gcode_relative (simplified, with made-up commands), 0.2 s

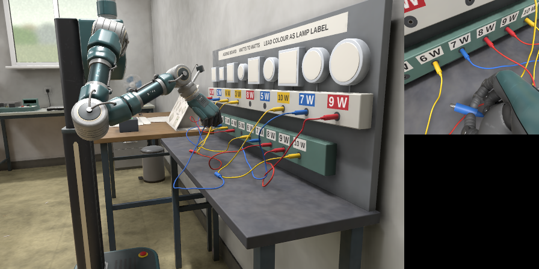R 401 -216 925, 20 56 -80, 68 -67 -30, 1, tips 18 35 106, 18 56 108, 7 45 63, -10 43 56, -22 42 51. Base. Camera 124 -1269 1085, 22 96 -18, 97 -23 -3

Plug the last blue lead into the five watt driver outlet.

G91 G1 X22.9 Y29.6 Z7.8 A1.4 B2.8 C-7.3 S0.0
